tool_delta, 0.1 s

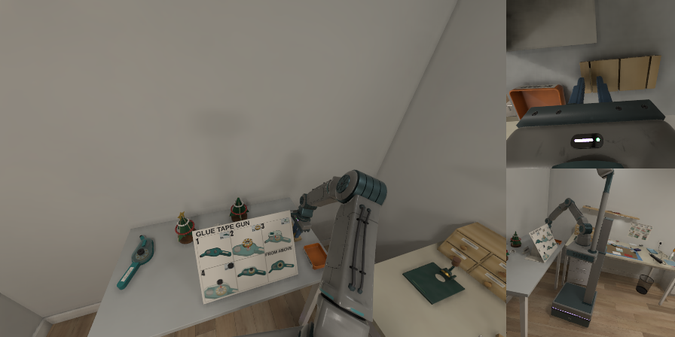R 228 776 585, -17 99 -4, -27 -1 96, 22. Base. Camera 824, 0 53 85, 100 0 0

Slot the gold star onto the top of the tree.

R499500504500500500500
